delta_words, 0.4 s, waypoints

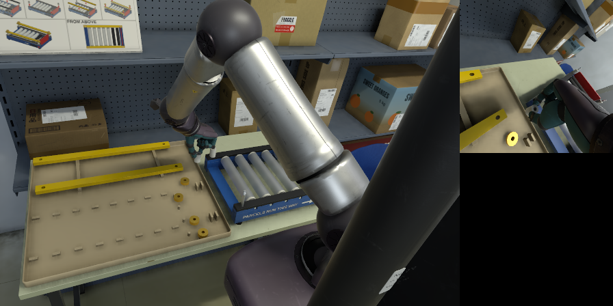R -24 615 818, 2 100 2, 61 -3 80, 4, tips 15 32 124, 15 61 126, 7 43 68, -10 40 61, -21 40 55. Base. Camera 710, 8 59 80, 99 -13 0

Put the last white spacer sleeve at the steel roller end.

R right 46 up 45 near 64 tipaway 0 close 4t500508498i501491497m500500496r500501496l500500497 B500500500
